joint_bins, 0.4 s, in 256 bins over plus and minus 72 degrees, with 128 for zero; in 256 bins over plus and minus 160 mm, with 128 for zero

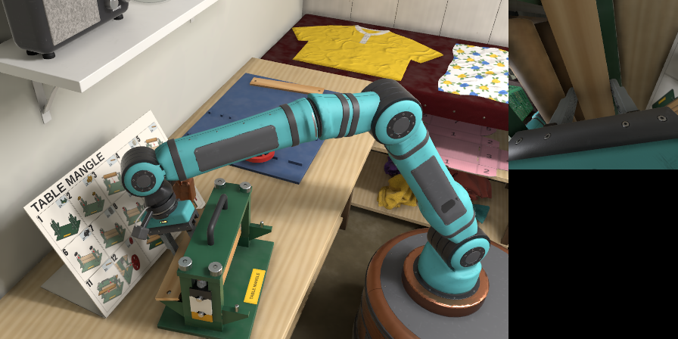R joints -36 29 71 11 99 119, 689 505 96, -37 -4 -93, 92 11 -38, 54. Base. Camera 299 1205 934, 25 -75 -61, -94 -33 1

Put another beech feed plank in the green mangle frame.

128 128 130 128 126 128 161 128 128 128
